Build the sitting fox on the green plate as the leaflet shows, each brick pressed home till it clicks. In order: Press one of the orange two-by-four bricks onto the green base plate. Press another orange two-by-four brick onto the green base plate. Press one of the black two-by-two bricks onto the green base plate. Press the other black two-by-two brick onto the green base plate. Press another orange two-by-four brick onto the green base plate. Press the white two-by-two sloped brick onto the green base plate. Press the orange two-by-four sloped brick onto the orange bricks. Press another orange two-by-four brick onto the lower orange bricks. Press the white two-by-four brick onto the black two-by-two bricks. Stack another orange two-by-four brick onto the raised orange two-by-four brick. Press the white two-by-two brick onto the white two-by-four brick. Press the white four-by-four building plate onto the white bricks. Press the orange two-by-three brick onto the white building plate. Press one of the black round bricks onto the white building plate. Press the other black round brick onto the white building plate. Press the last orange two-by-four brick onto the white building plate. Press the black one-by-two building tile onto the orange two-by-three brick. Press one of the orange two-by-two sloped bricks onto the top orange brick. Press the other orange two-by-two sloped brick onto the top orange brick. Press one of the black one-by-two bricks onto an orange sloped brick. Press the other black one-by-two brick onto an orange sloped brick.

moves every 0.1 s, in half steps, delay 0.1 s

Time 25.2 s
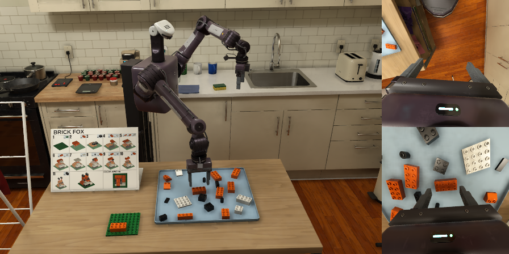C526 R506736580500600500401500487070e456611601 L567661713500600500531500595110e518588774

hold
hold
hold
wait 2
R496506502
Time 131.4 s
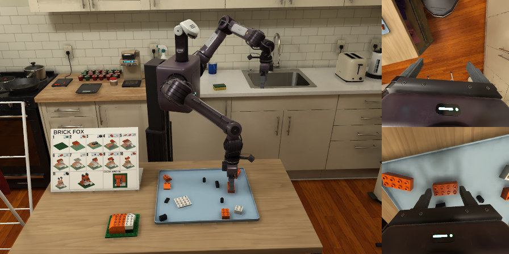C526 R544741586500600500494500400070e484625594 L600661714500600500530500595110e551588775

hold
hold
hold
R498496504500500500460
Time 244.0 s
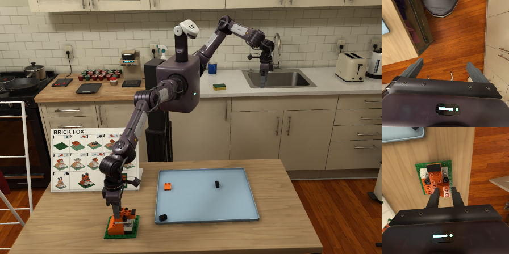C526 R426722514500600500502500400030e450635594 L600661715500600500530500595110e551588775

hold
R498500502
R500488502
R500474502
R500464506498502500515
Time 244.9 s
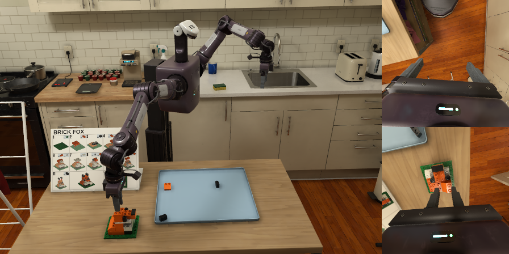C526 R428712519500600500489500401039e448620599 L600661715500600500530500595110e551588775

R537506572500536500500
R537512574500536500500
R535514572500538500500
R537514572502538500500
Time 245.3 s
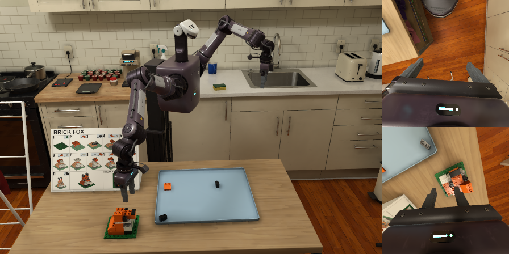C526 R436714532500600499465499406044e441612606 L600661715500600500530500595110e551588775

R537514572502536500500
R539514572500536498500
R537514572500536498500
R537514572500536500500
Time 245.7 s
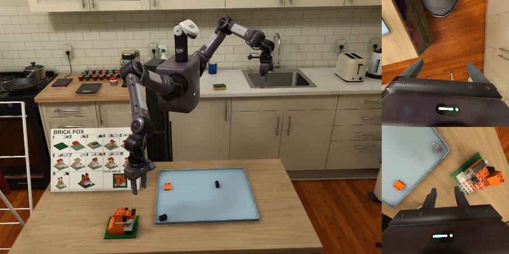C526 R445717549500600499438500422044e431608616 L600661715500600500530500595110e551588775

R537514572500538500500
R537514570500538500500
R537514570502536500500e472512518
R539514570502536498500
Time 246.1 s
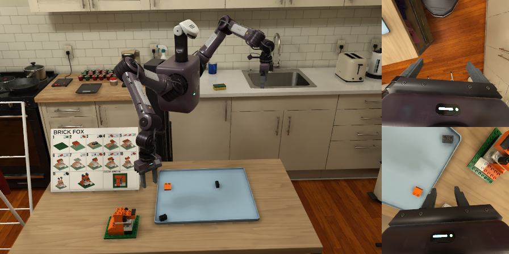C526 R454721564499600500418499443044e425609622 L600661715500600500530500595110e551588775

R537514572500538498500
R535516572500538500500
R537520570500536500500
R537528566500536500500
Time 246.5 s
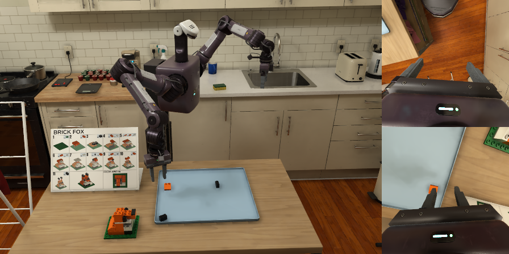C526 R461724577500600500407500464044e421610625 L600661715500600500530500595110e551588774

R531538556500536500500
R522544544500532500500
R510540524500520498500
R500530510500508498500
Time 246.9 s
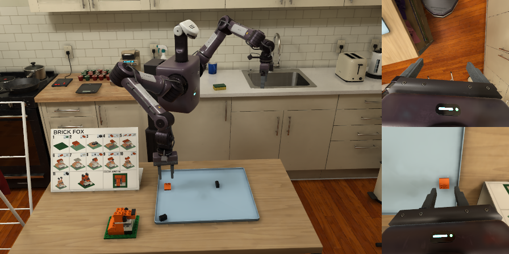C526 R468732589500600500401500490044e421614622 L600661715500600500530500595110e551588774

R498516504500502500500
hold
hold
hold
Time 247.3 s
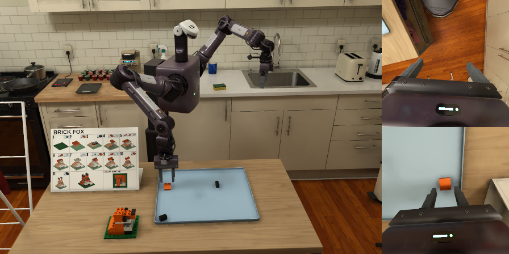C526 R468737590500600500400500494044e421616620 L600661715500600500530500595110e551588775

hold
hold
R498498500
hold
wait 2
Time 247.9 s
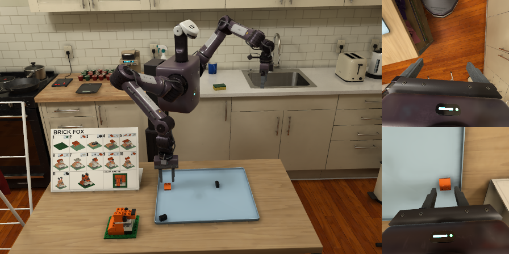C526 R468736590500600500400500494044e421616620 L600661715500600500530500595110e551588774

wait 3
R500508500
R500516500
R498522502
R498524502
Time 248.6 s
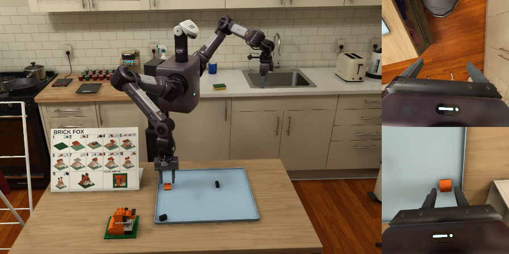C526 R468739590500600500400500494044e422617618 L600661715500600500530500595110e551588774

R498522502e504518486
R498516502
R500508502
hold
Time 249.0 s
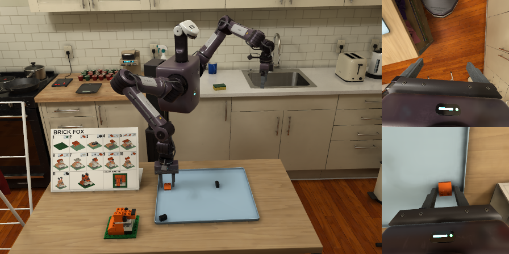C526 R468744589500600500400500494044e423620615 L600661715500600500530500595110e551588774

hold
R498498504500502500460
R498498504500502500460
R498498502500500500460
R500498502500500500461
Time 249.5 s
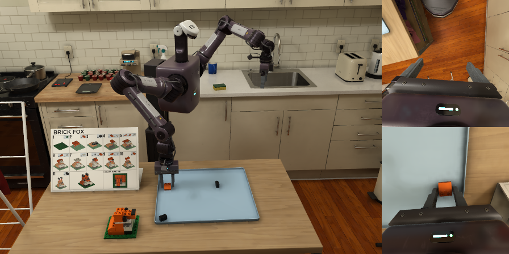C526 R468744590500600500400500494032e423620615 L600661715500600500530500595110e551588774

hold
hold
R498498502
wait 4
R498486502
R498472502
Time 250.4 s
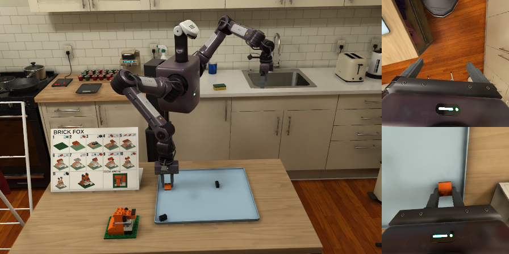C526 R468744590500600500400500494030e423620616 L600661715500600500530500595110e551588774

R496452500
R492436492
R478434472
R464442448
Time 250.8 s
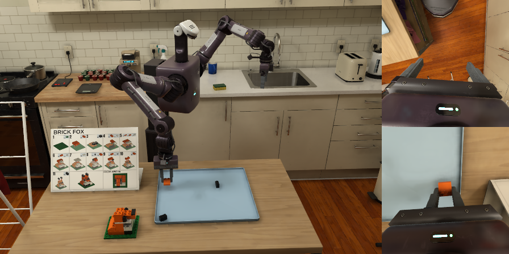C526 R467732588500600500400500494030e420614623 L600661715500600500530500595110e551588774

R451456430e498490510
R445468421
R441472419
R443472419
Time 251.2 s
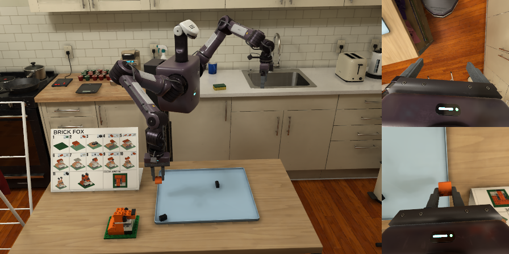C526 R456724572500600500400500495030e421612623 L600661714500600500530500595110e551588774

R443472419498502500500
R443472419
R443472421
R443472421500500500500
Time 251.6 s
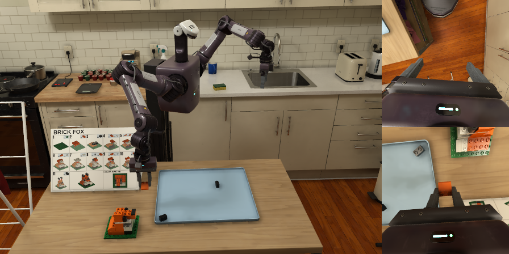C526 R444718553500600500400500495030e427612618 L600661715500600500530500595110e551588775

R443474421
R445476423
R449482428498502500500
R453492436
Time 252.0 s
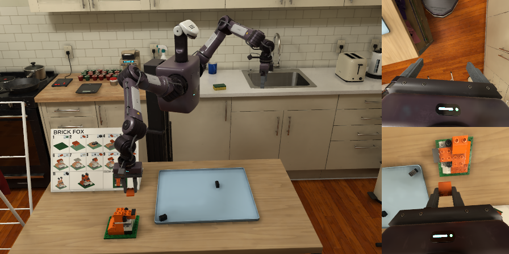C526 R433713538500600501400500495030e433615610 L600661714500600500530500595110e551588775

R464508454
R476522470
R488524486
R496522498
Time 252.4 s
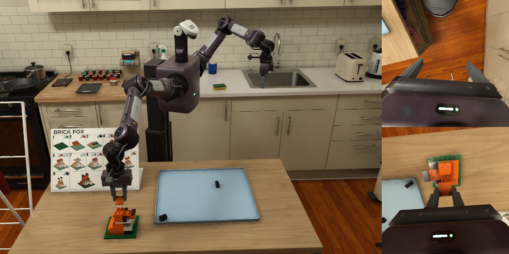C526 R426716526500600500400500496030e440624601 L600661714500600500530500595110e551588775

R498518504
R500512504
R500506504
hold
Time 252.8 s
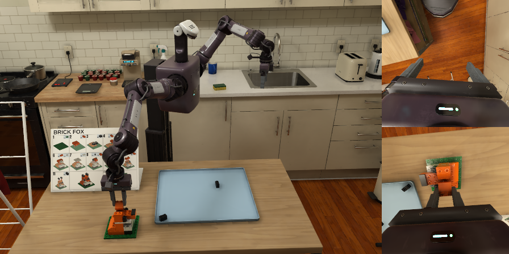C526 R426720526500600500400500496030e440626601 L600661715500600500530500595110e551588775

hold
R498498502
hold
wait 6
R498498506
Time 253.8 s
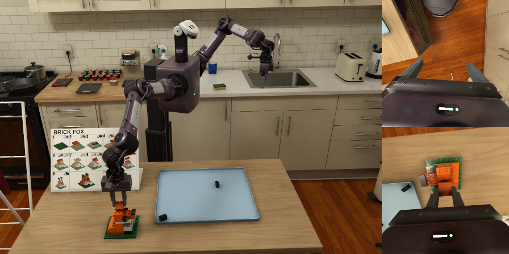C526 R425720526500600500400500496030e440626601 L600661715500600500530500595110e551588775

hold
hold
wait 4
R500498500
R500498496500502500500
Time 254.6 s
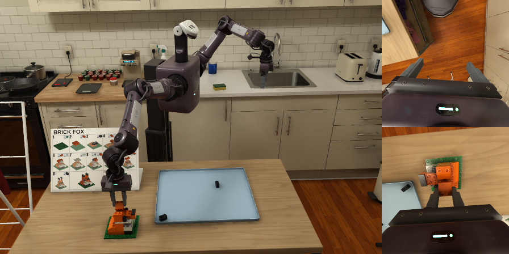C526 R425720526500600500400500496030e440626601 L600661715500600500530500595110e551588775

R500500494
R500502496
R500502500
R500504504
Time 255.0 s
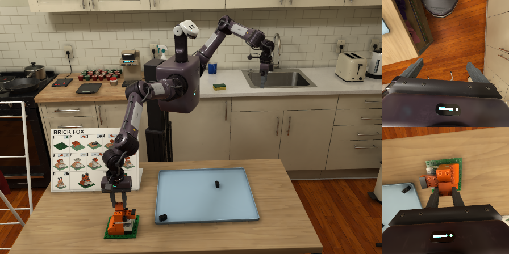C526 R426720524500600500400500497030e441627600 L600661714500600500530500595110e551588775

R498506504
R498510504
R500520502
R500522502
